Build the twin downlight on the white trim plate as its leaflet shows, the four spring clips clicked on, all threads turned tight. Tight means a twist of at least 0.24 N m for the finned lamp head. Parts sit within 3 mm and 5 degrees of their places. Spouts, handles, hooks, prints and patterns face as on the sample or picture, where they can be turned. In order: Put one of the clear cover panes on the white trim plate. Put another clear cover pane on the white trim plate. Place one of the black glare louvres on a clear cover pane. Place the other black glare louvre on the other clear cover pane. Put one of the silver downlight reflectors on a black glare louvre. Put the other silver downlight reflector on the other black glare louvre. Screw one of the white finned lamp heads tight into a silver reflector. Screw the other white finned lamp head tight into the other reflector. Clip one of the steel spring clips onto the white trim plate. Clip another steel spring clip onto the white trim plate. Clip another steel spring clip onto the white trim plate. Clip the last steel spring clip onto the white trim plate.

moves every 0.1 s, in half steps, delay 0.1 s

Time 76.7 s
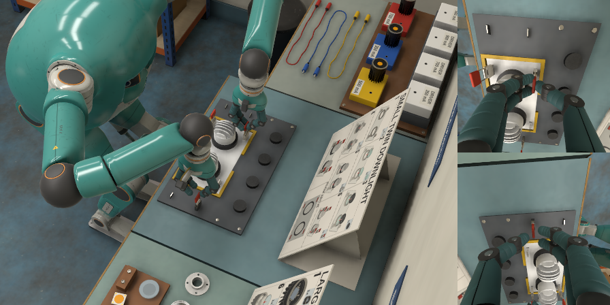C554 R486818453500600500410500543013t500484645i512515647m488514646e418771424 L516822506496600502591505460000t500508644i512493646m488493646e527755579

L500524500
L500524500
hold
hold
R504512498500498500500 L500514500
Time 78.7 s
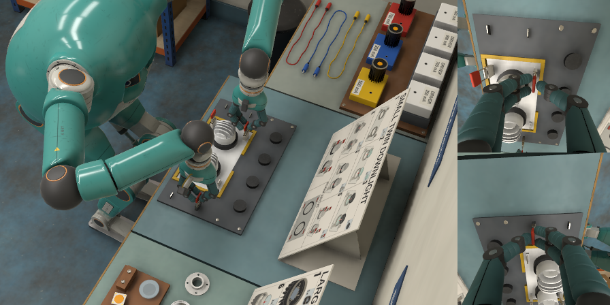C554 R486823453500600500409500541001t500490645i512508646m488507646e418772424 L516820506496600502591505459008t500513644i512489646m488488646e527754579

R503466505t500529483i500479489m500481489 L500450503t500502502m500497501
R510456513502500501500t500527484 L502434510
R526462532502500504500m500480489 L511426525500500497500i500498500
R541476550502500504500t500525485i500479489 L517430543498498496500t500501500
R551492561502502504500 L524450565
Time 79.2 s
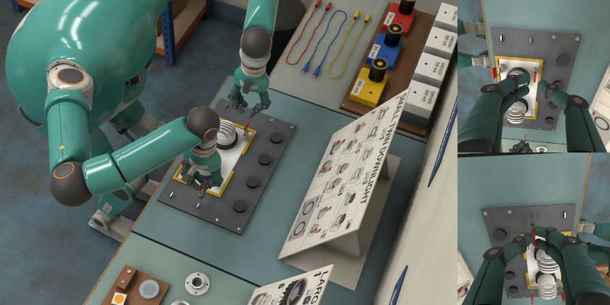C554 R491815459498600501409498541000t500492644i512507646m488507646e427771426 L518804511497600502592503460013t500515646i512485647m488486647e525747585

R549504560502502504500 L530470580497500497500e512482583
R535514542 L533486582e510488587
R519516524 L529496577500500497500e510498579
L521500556
R502504501 L513500534
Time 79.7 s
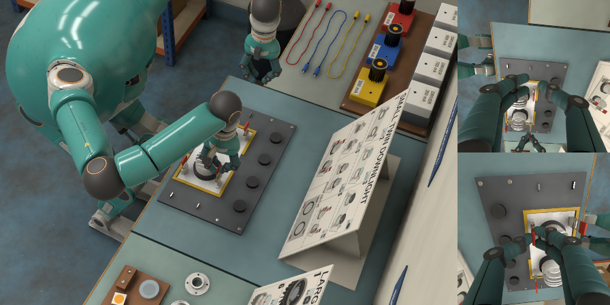C554 R499817469496600502409495542000t500492644i512507646m488507646e439773430 L525800531500600500592500460014t500516645i512485647m488486647e528745606

L507500516
hold
hold
hold
R500504500
R500506500500498500500
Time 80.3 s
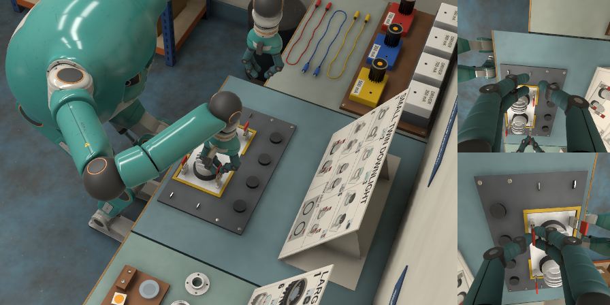C554 R499818469496600502409496542000t500492644i512507646m488507646e439773430 L526800533500600500592501460014t500516645i512485647m488486647e528745608

R500508500
R502508501
R500510500
R500510500
R500508500
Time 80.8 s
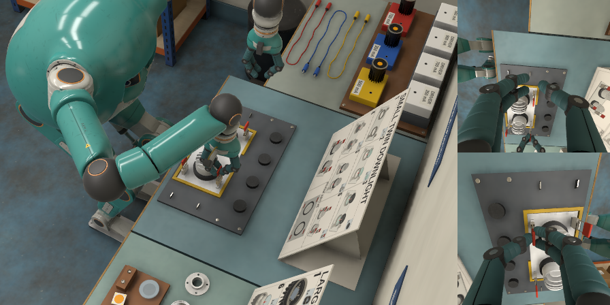C554 R499820469496600502409496541000t500492644i512507646m488507646e439774429 L526800533500600500592501460014t500516645i512485647m488486647e528745608

R500506500
R500504500
R500502500
hold
hold
R500506500
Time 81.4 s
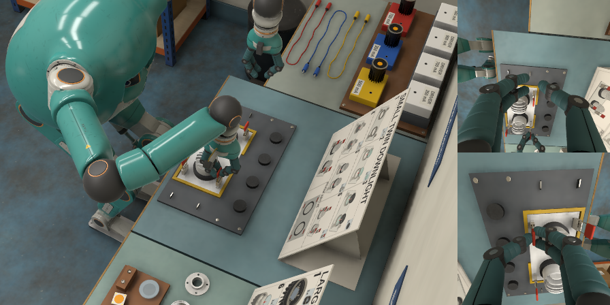C554 R499821469496600502409496541000t500492644i512507646m488507646e439774429 L526800533500600500592501460014t500516645i512485647m488486647e528745608

R500512500
R500516500
R500516500
R501522498e496500499
R501526498499500502500e498502499
